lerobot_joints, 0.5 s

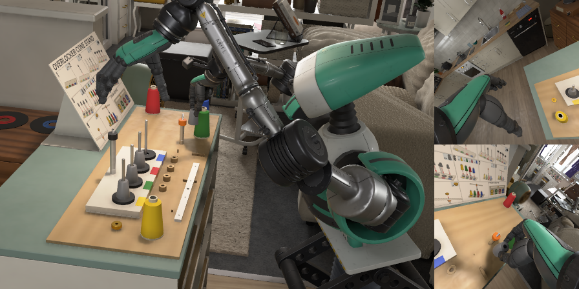R joints 88 97 -47 133 71 -114 105, 391 -426 1001, 13 4 -99, 23 -97 0, 10, tips 16 28 124, 15 62 125, 7 44 66, -10 41 58, -21 40 52. L joints 136 22 -68 62 76 -106 37, 584 121 1251, 0 0 -100, -100 0 0, 96, tips 15 12 123, 21 -106 124, 4 -106 125, -13 -107 122, -28 -104 102. Torso joints 152. Base. Camera 602 1126 1627, -17 -89 -43, -99 15 8
{"right_j1.pos": 87.6, "right_j2.pos": 96.9, "right_j3.pos": -46.5, "right_j4.pos": 133.3, "right_j5.pos": 70.9, "right_j6.pos": -114.2, "right_j7.pos": 105.1, "right_grip.pos": 10, "right_thumb_x.pos": 15.7, "right_thumb_y.pos": 28.4, "right_thumb_z.pos": 124.3, "right_index_x.pos": 15.2, "right_index_y.pos": 62.5, "right_index_z.pos": 125.5, "right_middle_x.pos": 6.8, "right_middle_y.pos": 44.2, "right_middle_z.pos": 65.6, "right_ring_x.pos": -9.8, "right_ring_y.pos": 40.9, "right_ring_z.pos": 57.7, "right_little_x.pos": -21.2, "right_little_y.pos": 39.9, "right_little_z.pos": 52.3, "left_j1.pos": 136.2, "left_j2.pos": 22.0, "left_j3.pos": -67.5, "left_j4.pos": 62.2, "left_j5.pos": 75.8, "left_j6.pos": -105.7, "left_j7.pos": 37.4, "left_grip.pos": 100, "left_thumb_x.pos": 15.1, "left_thumb_y.pos": 12.0, "left_thumb_z.pos": 123.1, "left_index_x.pos": 21.1, "left_index_y.pos": -105.7, "left_index_z.pos": 124.2, "left_middle_x.pos": 4.0, "left_middle_y.pos": -106.2, "left_middle_z.pos": 125.3, "left_ring_x.pos": -12.5, "left_ring_y.pos": -106.9, "left_ring_z.pos": 121.5, "left_little_x.pos": -28.1, "left_little_y.pos": -104.4, "left_little_z.pos": 102.2, "t1.pos": 152.5, "forward.pos": 0.0, "left.pos": 0.0, "turn_left.pos": 0.0}

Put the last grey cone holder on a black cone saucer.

{"right_j1.pos": 96.8, "right_j2.pos": 79.5, "right_j3.pos": -46.3, "right_j4.pos": 121.7, "right_j5.pos": 67.3, "right_j6.pos": -114.9, "right_j7.pos": 84.7, "right_grip.pos": 0, "right_thumb_x.pos": 16.9, "right_thumb_y.pos": 42.2, "right_thumb_z.pos": 120.6, "right_index_x.pos": 17.5, "right_index_y.pos": 49.4, "right_index_z.pos": 121.1, "right_middle_x.pos": 6.9, "right_middle_y.pos": 45.2, "right_middle_z.pos": 62.1, "right_ring_x.pos": -9.7, "right_ring_y.pos": 42.2, "right_ring_z.pos": 56.0, "right_little_x.pos": -21.3, "right_little_y.pos": 40.8, "right_little_z.pos": 51.0, "left_j1.pos": 136.5, "left_j2.pos": 21.9, "left_j3.pos": -67.4, "left_j4.pos": 62.0, "left_j5.pos": 75.8, "left_j6.pos": -105.8, "left_j7.pos": 37.2, "left_grip.pos": 100, "left_thumb_x.pos": 15.1, "left_thumb_y.pos": 12.0, "left_thumb_z.pos": 123.1, "left_index_x.pos": 21.1, "left_index_y.pos": -105.6, "left_index_z.pos": 124.2, "left_middle_x.pos": 4.0, "left_middle_y.pos": -106.2, "left_middle_z.pos": 125.3, "left_ring_x.pos": -12.5, "left_ring_y.pos": -106.9, "left_ring_z.pos": 121.5, "left_little_x.pos": -28.1, "left_little_y.pos": -104.4, "left_little_z.pos": 102.2, "t1.pos": 151.3, "forward.pos": -0.1, "left.pos": 0.0, "turn_left.pos": 0.0}
